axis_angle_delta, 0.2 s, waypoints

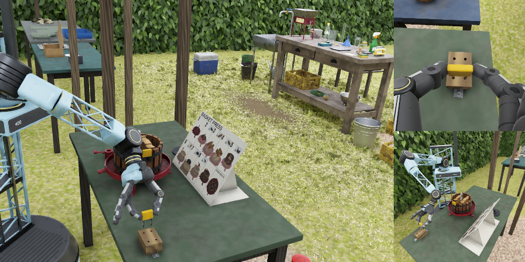R 849 -221 119, 55 -53 -64, -71 -71 -2, 33, tips 0 -28 175, 30 106 170, 0 28 178, -30 106 170. Base. Camera 1347 -1261 909, -28 88 -38, 94 33 6

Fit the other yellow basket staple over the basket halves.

position: -1.5 2.2 4.6; rotation: 0.03 0.84 -0.54 0.2; gripper: 1.8; thumb: 0.0 2.4 -0.9; index: 0.0 -0.8 0.5; middle: 0.0 -4.0 -1.8; ring: 0.0 -0.8 0.5
base: 0.0 0.0 0.0
